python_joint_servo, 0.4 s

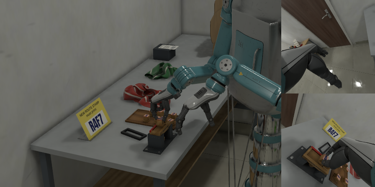R joints 8 11 -31 107 -24 -95 71, 404 -195 116, 0 0 -100, 72 -69 0, 9, tips 15 31 124, 15 64 125, 7 45 62. L joints 33 50 -36 127 33 -88 50, 438 243 287, 0 0 -100, -100 0 0, 96, tips 15 12 123, 21 -106 124, 4 -106 125. Torso joints 441. Base. Camera 998 1490 984, -27 -88 -39, -95 31 -5
right.servo_j([0.132, 0.194, -0.546, 1.864, -0.412, -1.656, 1.247])
right.gripper.move(0.009)
right.move_thumb(0.015, 0.031, 0.124)
right.move_index(0.015, 0.064, 0.125)
right.move_middle(0.007, 0.045, 0.062)
left.servo_j([0.581, 0.874, -0.633, 2.224, 0.582, -1.530, 0.876])
left.gripper.move(0.096)
left.move_thumb(0.015, 0.012, 0.123)
left.move_index(0.021, -0.106, 0.124)
left.move_middle(0.004, -0.106, 0.125)
torso.move(0.441)
base.move(0.000, 0.000, 0.000)

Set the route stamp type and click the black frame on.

right.servo_j([0.128, 0.191, -0.546, 1.874, -0.419, -1.668, 1.250])
right.gripper.move(0.000)
right.move_thumb(0.017, 0.042, 0.121)
right.move_index(0.017, 0.053, 0.122)
